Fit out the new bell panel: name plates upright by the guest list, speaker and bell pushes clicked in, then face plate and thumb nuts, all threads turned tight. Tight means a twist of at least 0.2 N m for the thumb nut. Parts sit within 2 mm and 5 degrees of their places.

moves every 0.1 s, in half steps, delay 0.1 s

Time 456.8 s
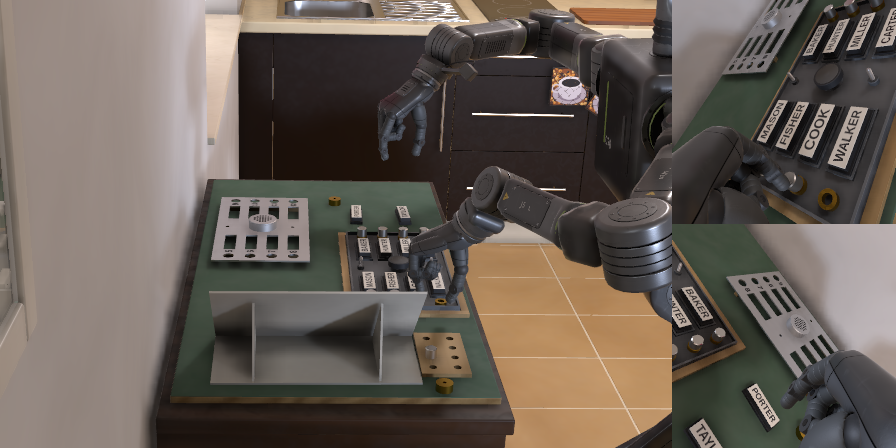C522 R533664763499600500411499454035t515512625i515581626m506544574r490540566l479539559e611618828 L543686653498600501581502442027t515481624i515421627m507457574r490460566l478461559e594629565

L498492504i500503499
L502510500i500509498
L504528496500500500500i500510498
L504538494
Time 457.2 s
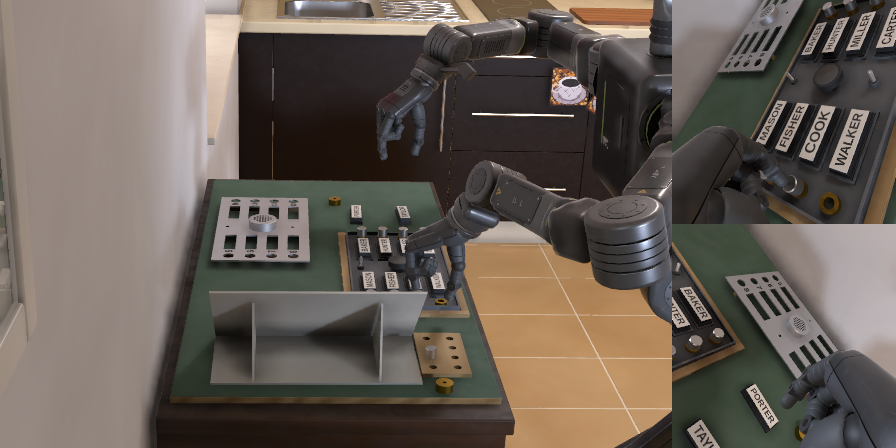C522 R533664764499600500411499454035t515512625i515581626m506544574r490540566l479539559e612618828 L542686654500600500581500441027t515481624i515422626m507457574r490460566l478461559e592628566

L504540492i500504500
L507538490i500504501
Li501504501
hold
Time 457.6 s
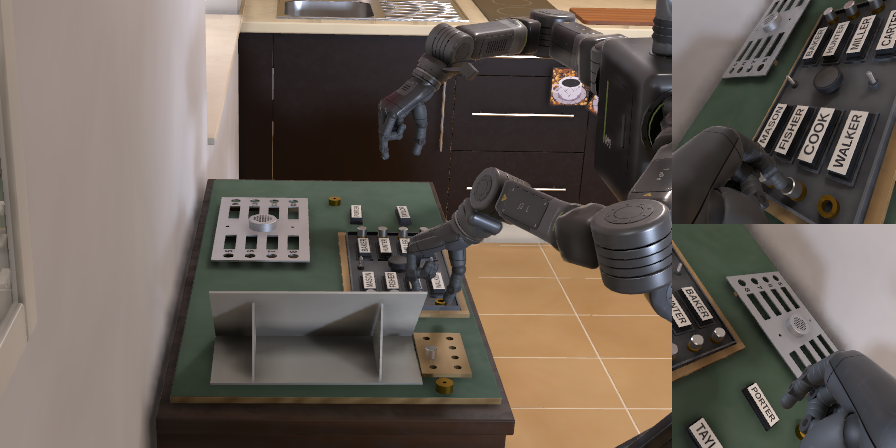C522 R534664764499600500411499454035t515512625i515581626m506544574r490540566l479539559e612618828 L542687654495600502581505441026t515481624i514423625m507457574r490460566l478461559e593630566

Li502505501
L505532490
L504512492i501506501
L502488496493500490500i501506501
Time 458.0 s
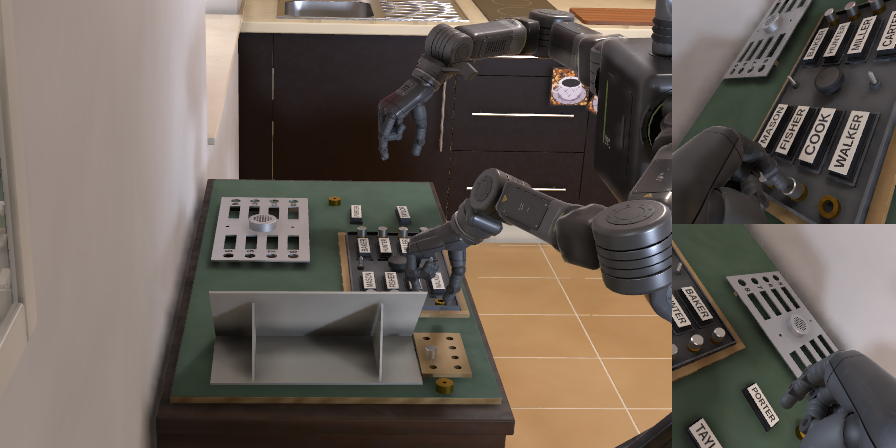C522 R533664764499600500411499454035t515512625i515581626m506544574r490540566l479539559e612618828 L542686654495600502581505441026t515481624i515424625m507457574r490460566l478461559e594630566

L500474494490508493500
L501464488490520501500e500468496
L502466462483544513500i500498500
L504472436477564523500i499497500
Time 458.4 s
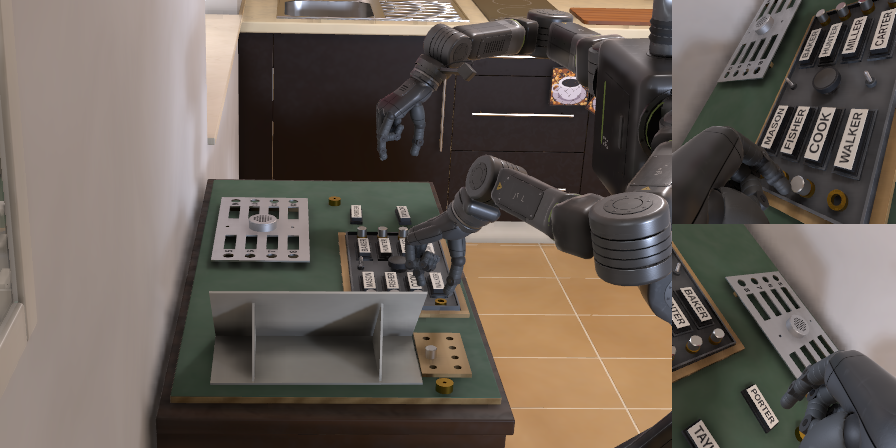C522 R533664763499600500411499454035t515512625i515581626m506544574r490540566l479539559e612618828 L542682652497600497575500434023t515481624i516430626m507457574r490460566l478461559e593627566

L502484422476572529500e576470466
L502492424482568531500e580476470
L502498428486566531500
L502500432488560529500
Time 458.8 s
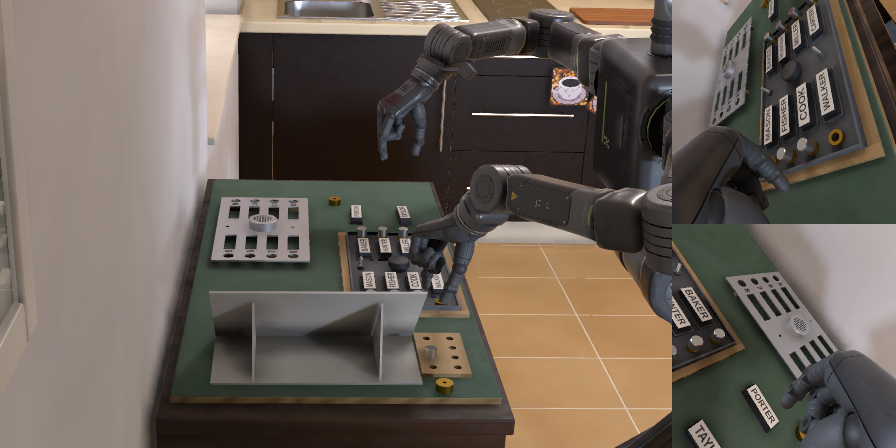C522 R533664763499600500411499454035t515512625i515581626m506544574r490540566l479539559e612618828 L541679637474596490538501407024t515481624i515427626m507457574r490460566l478461559e606620559

L502504434492556528500
L501504438494554528500
L501508438498554528500
L499516442501554526500
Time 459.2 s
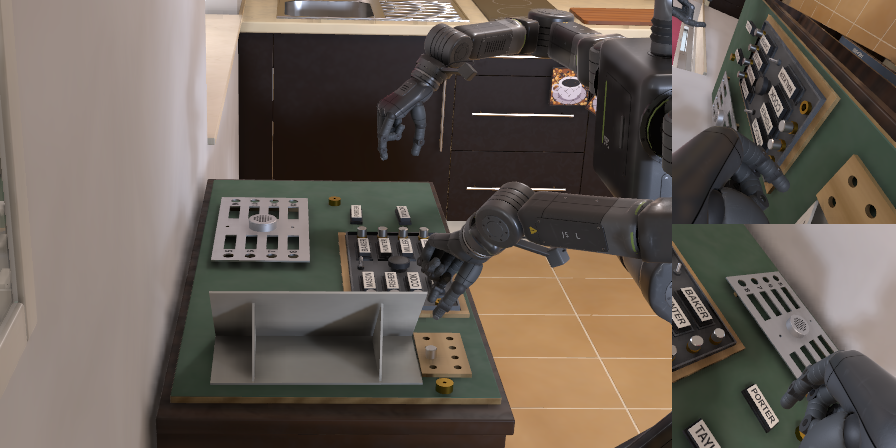C522 R533664763499600500411499454035t515512625i515581626m506544574r490540566l479539559e612618828 L541679626456590498505500400024t515481624i515427626m507457574r490460566l478461559e619620556

L499522442503554526500
L499522450505550524500
L498524464505544522500
L497526480505534516500
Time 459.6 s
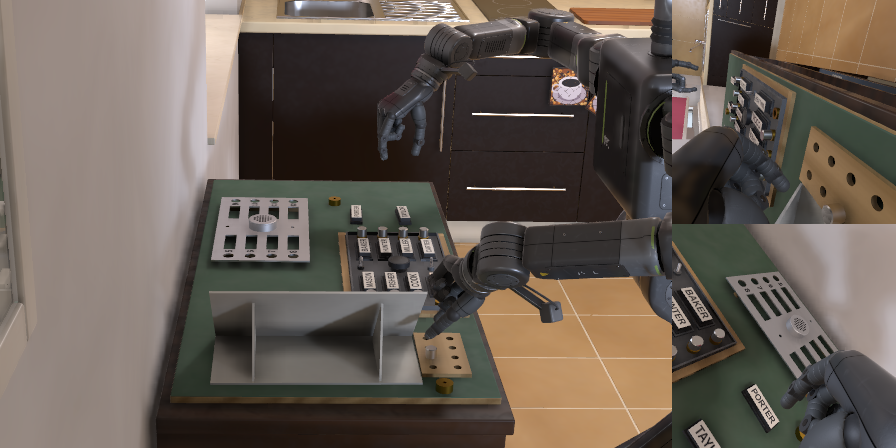C522 R533664763499600500411499454035t515512625i515581626m506544574r490540566l479539559e612618828 L540683615443579520467500406024t515481624i515427626m507457574r490460566l478461559e624620555

L498524492503518510500
L500516498
hold
hold
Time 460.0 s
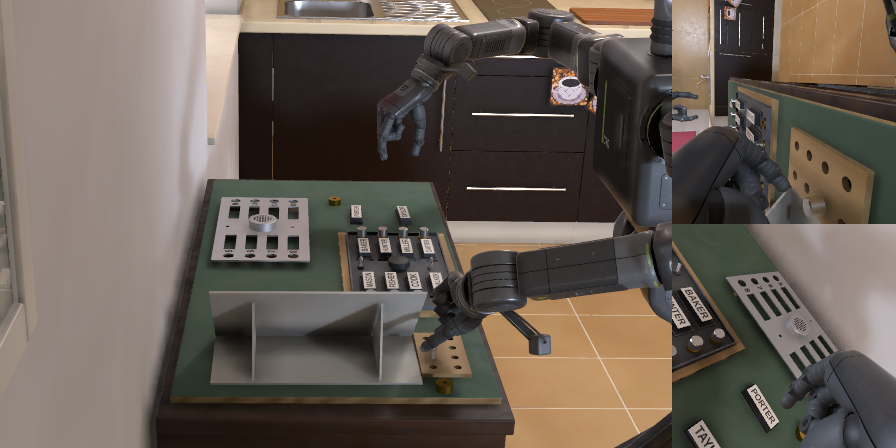C522 R533664763499600500411499454035t515512625i515581626m506544574r490540566l479539559e612618828 L540687613440575529457500410024t515481624i515427626m507457574r490460566l478461559e622621555

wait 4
L498500502
hold
hold
hold
